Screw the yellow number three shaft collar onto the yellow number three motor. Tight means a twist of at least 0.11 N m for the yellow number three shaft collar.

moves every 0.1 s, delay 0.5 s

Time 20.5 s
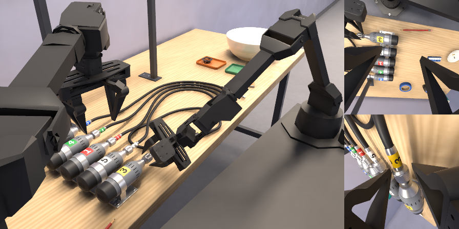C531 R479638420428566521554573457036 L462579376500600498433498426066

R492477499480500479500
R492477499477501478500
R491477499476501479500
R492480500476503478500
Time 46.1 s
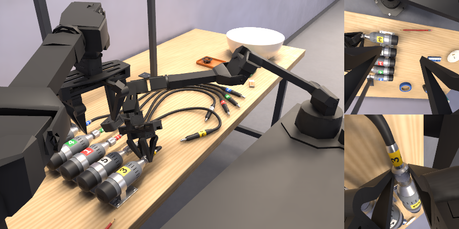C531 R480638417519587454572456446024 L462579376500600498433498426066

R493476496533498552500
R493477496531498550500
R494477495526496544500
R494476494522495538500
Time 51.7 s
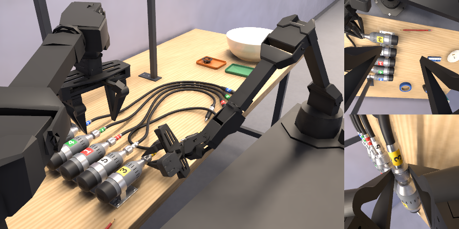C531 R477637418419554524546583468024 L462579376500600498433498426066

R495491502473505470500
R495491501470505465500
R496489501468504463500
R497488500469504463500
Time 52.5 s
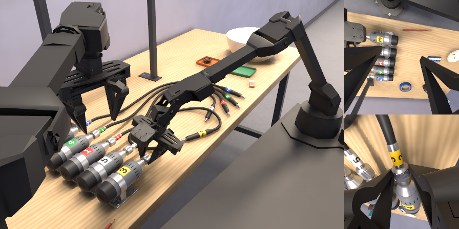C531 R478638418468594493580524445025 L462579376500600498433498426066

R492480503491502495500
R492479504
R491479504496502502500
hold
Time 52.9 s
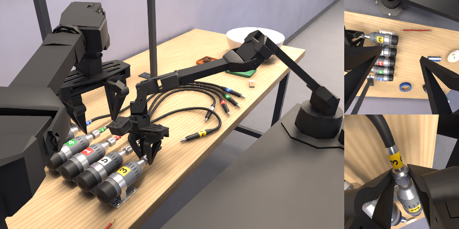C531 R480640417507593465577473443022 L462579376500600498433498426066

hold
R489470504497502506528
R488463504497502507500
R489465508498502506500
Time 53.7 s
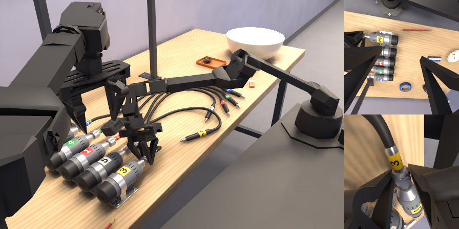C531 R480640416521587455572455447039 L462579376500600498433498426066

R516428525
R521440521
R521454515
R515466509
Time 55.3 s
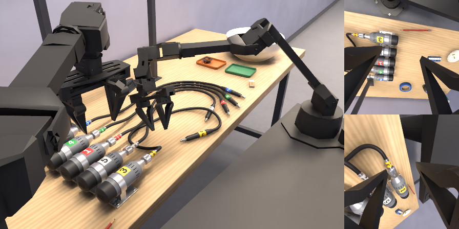C531 R489618428519587455572456446049 L462579376500600498433498426066

hold
hold
hold
hold
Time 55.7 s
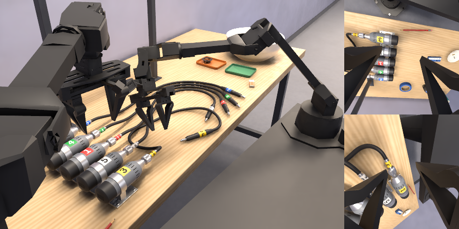C531 R489618428519587455572456446049 L462579376500600498433498426066

done
